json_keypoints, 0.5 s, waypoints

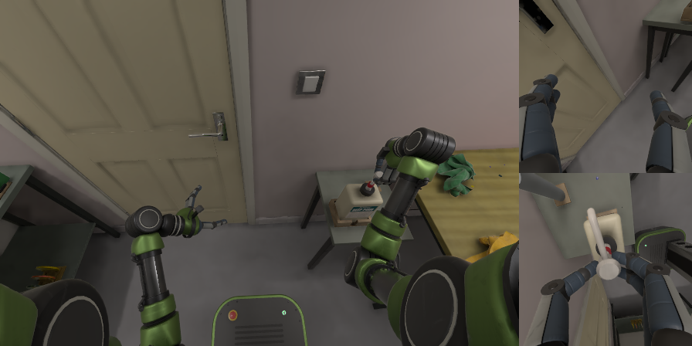R 507 -429 318, 0 1 -100, -99 12 0, 16, tips 0 -15 143, 12 17 146, -12 18 146. L 457 158 233, 73 -41 -54, -66 -62 -43, 126, tips 0 75 145, 12 -74 147, -12 -74 147. Base. Camera 105 -4 929, 57 -2 -82, -4 -100 0
{"right": {"points": [507.7, -430.3, 437.9, 524.9, -431.5, 317.9, 489.6, -427.1, 318.0], "thumb": [0.0, -15.3, 143.3], "index": [11.5, 17.0, 145.8], "middle": [-11.5, 17.7, 145.7]}, "left": {"points": [369.0, 206.9, 298.4, 408.3, 112.6, 202.1, 505.2, 202.5, 264.2], "thumb": [0.0, 75.2, 145.4], "index": [11.5, -74.1, 146.5], "middle": [-11.5, -74.1, 146.5]}, "base": [0.0, 0.0, 0.000]}

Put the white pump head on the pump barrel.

{"right": {"points": [518.6, -432.1, 422.9, 520.1, -429.2, 302.5, 499.9, -425.2, 304.1], "thumb": [0.0, 9.9, 130.3], "index": [11.5, -7.8, 134.8], "middle": [-11.5, -7.2, 134.7]}, "left": {"points": [368.8, 207.1, 298.3, 408.2, 112.7, 202.0, 505.0, 202.7, 264.3]}, "base": [0.1, 0.0, 0.000]}
